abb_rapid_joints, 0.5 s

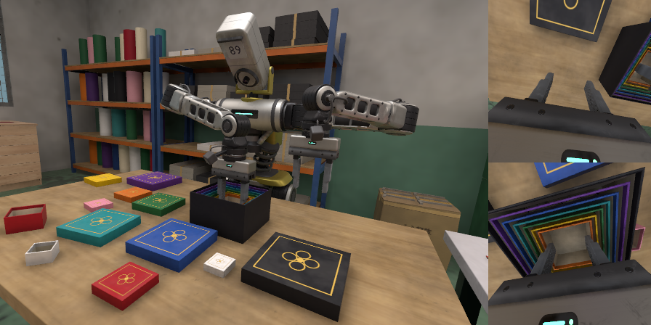R joints 98 -13 -107 69 -76 75 -101, 405 135 863, 0 0 -100, 0 -100 0, 57. L joints 92 77 -84 120 94 -97 42, 360 331 938, 0 1 -100, 0 -100 -1, 61. Torso joints 353. Base. Camera 951 453 1097, -87 -46 -19, -47 88 5
T_ROB_R: MoveAbsJ [97.8,-13.1,-107.1,69.2,-75.8,75.3,-100.6], vmax, fine, tool0;
T_ROB_R: g_MoveTo 57.1;
T_ROB_L: MoveAbsJ [91.5,77.3,-83.6,119.6,93.8,-96.7,42.5], vmax, fine, tool0;
T_ROB_L: g_MoveTo 60.6;
Set_torso [353.1];
Set_base [0.0,0.0,0.0];

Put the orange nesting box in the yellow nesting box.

T_ROB_R: MoveAbsJ [97.5,-13.2,-107.3,69.1,-75.9,75.1,-100.6], vmax, fine, tool0;
T_ROB_R: g_MoveTo 47.1;
T_ROB_L: MoveAbsJ [91.5,77.6,-83.5,119.0,93.7,-96.8,41.6], vmax, fine, tool0;
Set_base [-0.2,0.0,0.0];
